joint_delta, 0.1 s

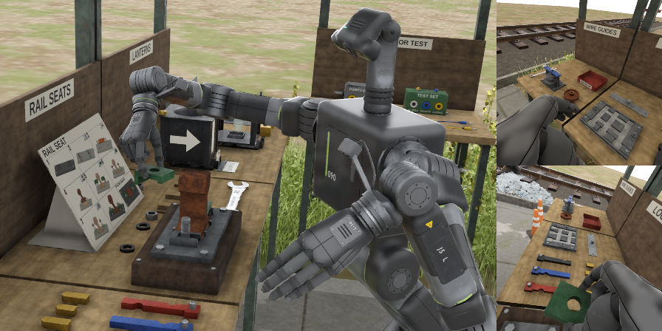R joints 87 60 -68 99 110 -71 2, 463 -207 279, -23 25 -94, 73 68 0, 32, tips 14 14 124, 13 79 125, 7 45 63, -10 42 56, -22 41 51. L joints 22 54 30 120 68 -98 57, 419 403 320, 32 -56 -77, -87 -50 0, 96, tips 15 12 123, 21 -106 124, 4 -106 125, -13 -107 122, -28 -104 102. Torso joints 293. Base. Camera 876 1247 794, -39 -87 -31, -92 39 6

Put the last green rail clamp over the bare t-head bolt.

R496494504490513488472484t504536490i506464489m500500500r500500500l501499501
